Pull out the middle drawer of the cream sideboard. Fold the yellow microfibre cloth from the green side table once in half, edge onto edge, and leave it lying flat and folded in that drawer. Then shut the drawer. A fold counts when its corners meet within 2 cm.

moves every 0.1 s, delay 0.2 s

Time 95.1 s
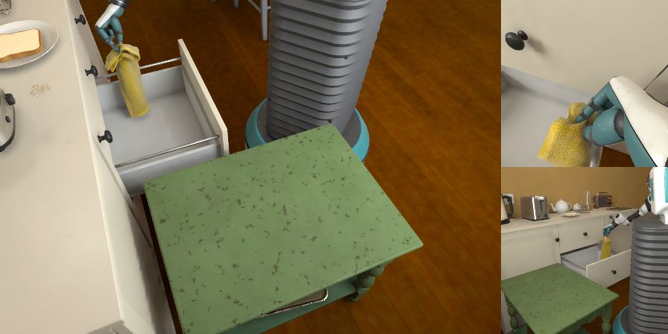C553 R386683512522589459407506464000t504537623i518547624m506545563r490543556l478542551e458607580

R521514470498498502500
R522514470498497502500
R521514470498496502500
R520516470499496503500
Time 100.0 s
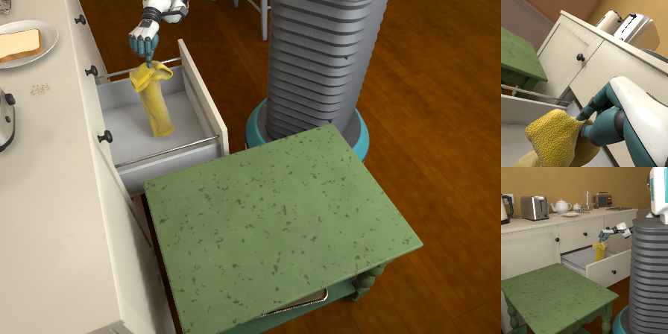C553 R417679492491582443487442419000t505536624i518548624m506545563r490543556l478542551e473617587

R502496504499500501500
R501497501
hold
hold
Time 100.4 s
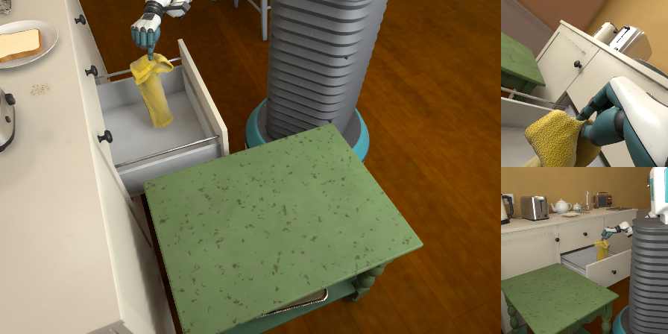C553 R418677495489580441490440421000t505536624i518548624m506545563r490543556l478542551e473614590

hold
hold
hold
hold
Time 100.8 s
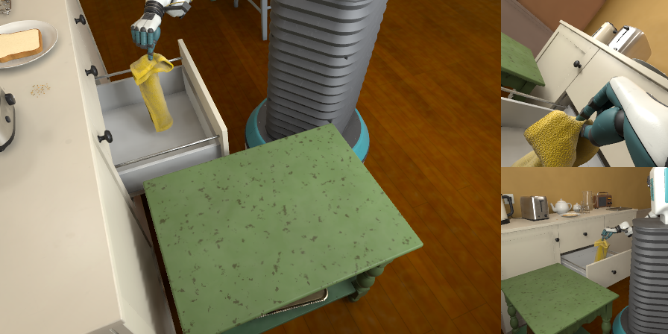C553 R418677495489580441490440421000t505536624i518548624m506545563r490543556l478542551e473614590

hold
hold
hold
hold
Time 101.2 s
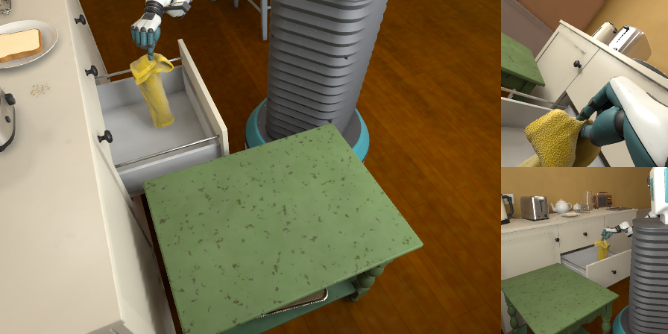C553 R418677495489580441490440421000t505536624i518548624m506545563r490543556l478542551e473614590

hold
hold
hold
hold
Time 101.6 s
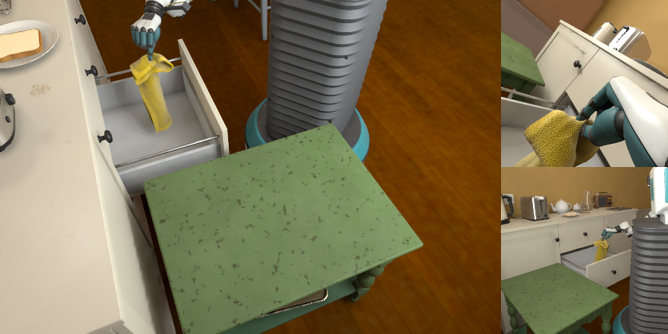C553 R418677495489580441490440421000t505536624i518548624m506545563r490543556l478542551e473614590

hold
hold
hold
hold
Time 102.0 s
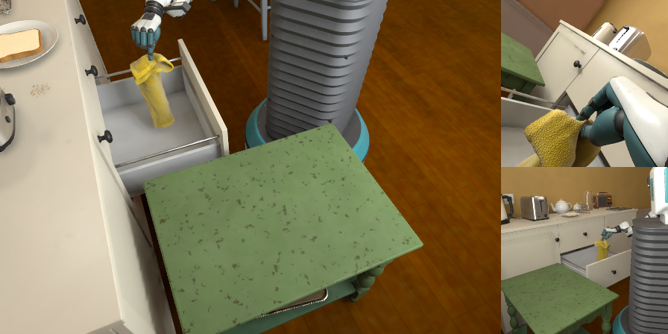C553 R418677495489580441490440421000t505536624i518548624m506545563r490543556l478542551e473614590

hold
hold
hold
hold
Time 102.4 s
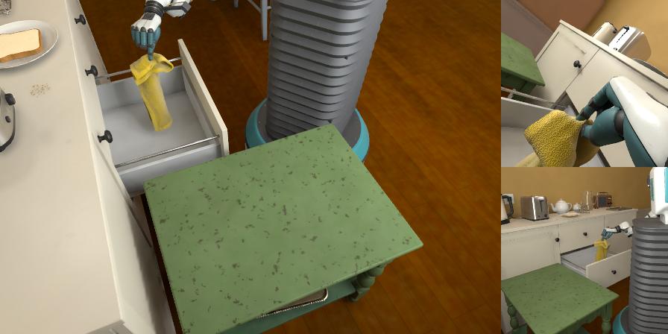C553 R418677495489580441490440421000t505536624i518548624m506545563r490543556l478542551e473614590

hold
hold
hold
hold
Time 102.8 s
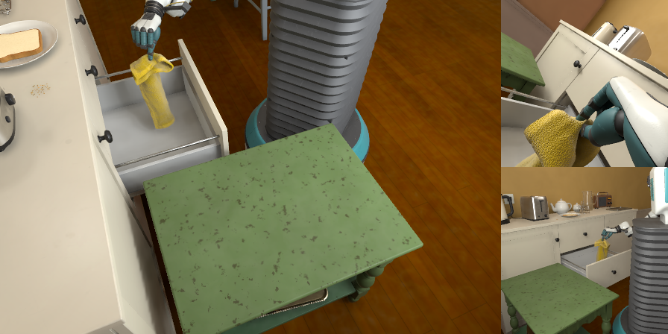C553 R418677495489580441490440421000t505536624i518548624m506545563r490543556l478542551e473614590

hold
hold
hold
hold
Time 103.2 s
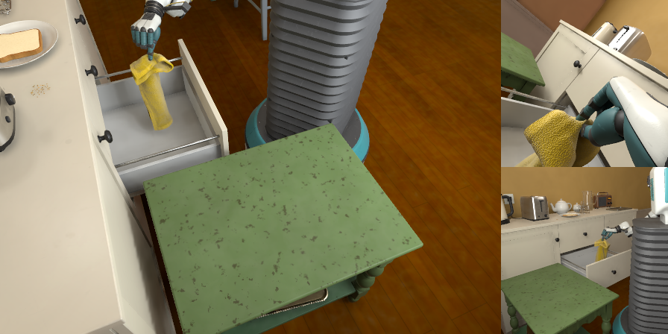C553 R418677495489580441490440421000t505536624i518548624m506545563r490543556l478542551e473614590

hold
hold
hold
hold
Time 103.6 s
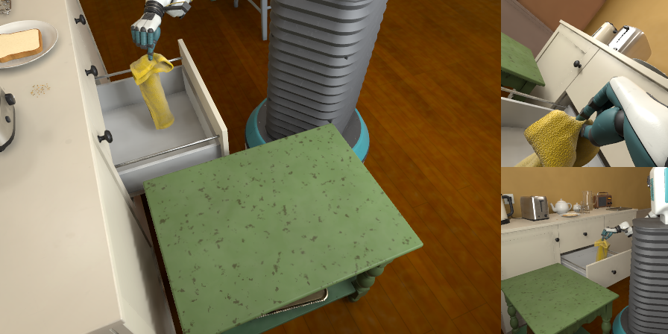C553 R418677495489580441490440421000t505536624i518548624m506545563r490543556l478542551e473614590

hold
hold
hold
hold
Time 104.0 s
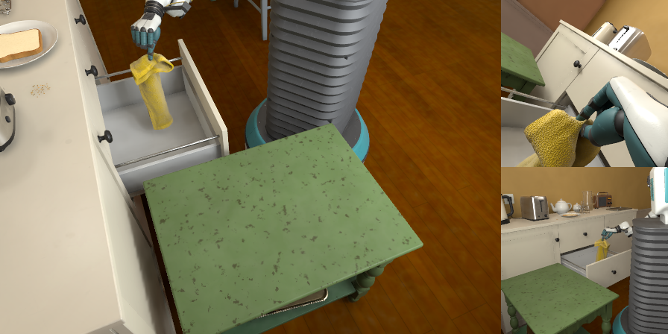C553 R418677495489580441490440421000t505536624i518548624m506545563r490543556l478542551e473614590

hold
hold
R501499499500499501500
R501499498500497502500
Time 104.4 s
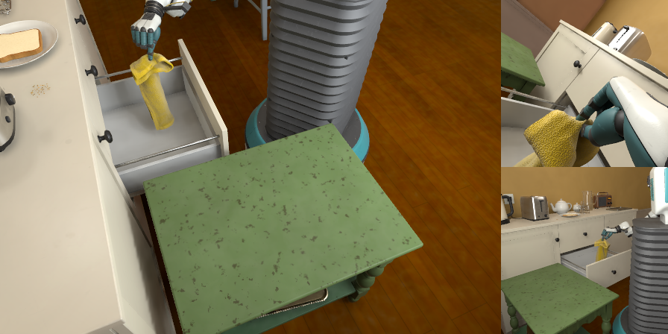C553 R418677495489580441490440421000t505536624i518548624m506545563r490543556l478542551e473614590

R501498497501495504500
R500497495501493506500
R500497493502491509500
R501499491503488511500
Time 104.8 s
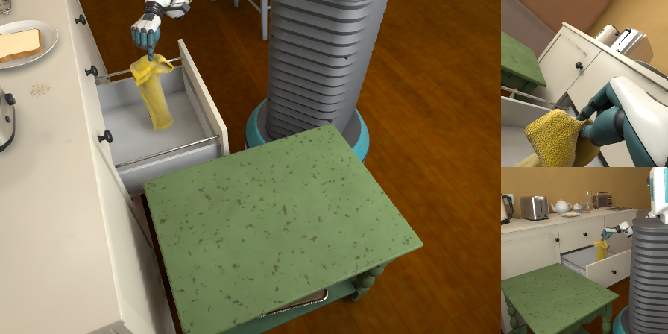C553 R418677494489580441496440420000t506536624i518548624m506545563r490543556l478542551e472615588

R501499490504485512500
R501499488504483513500
R501499487505482513500
R502498486505482513500
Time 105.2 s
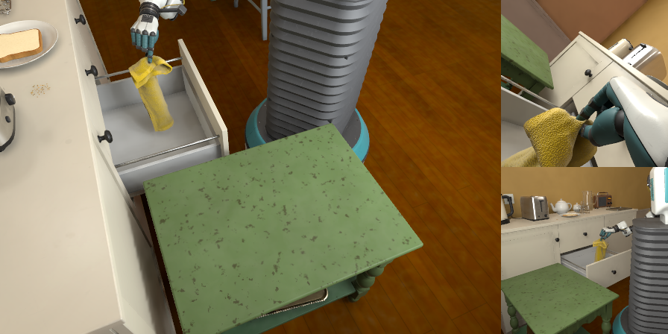C553 R417677491487580442518444419000t506536624i518548625m506545563r490543556l478542551e470618582

R503498485506482513500
R503498485506482513500
R503498484506481512500
R504498483506481512500
